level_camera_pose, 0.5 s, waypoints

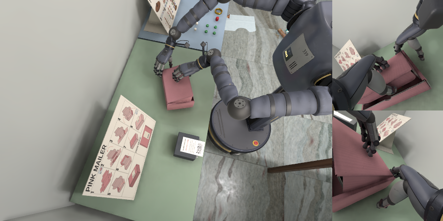R 3 924 655, 1 96 -27, -63 -20 -75, 93, tips 15 -7 124, 21 101 125, 4 101 125, -12 102 122, -27 100 105. L 94 869 578, -22 97 -3, 96 22 15, 64, tips 15 -5 124, 21 -83 125, 4 -85 125, -12 -80 122, -27 -81 109. Base. Camera 973, 1 92 39, 100 -1 0
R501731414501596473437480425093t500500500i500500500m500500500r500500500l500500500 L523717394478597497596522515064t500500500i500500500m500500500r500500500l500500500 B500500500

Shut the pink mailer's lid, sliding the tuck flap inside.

R500731414501596472436479426093i500500501 L523718394480598497597520516051t500496500i500499500m500502501r500501500
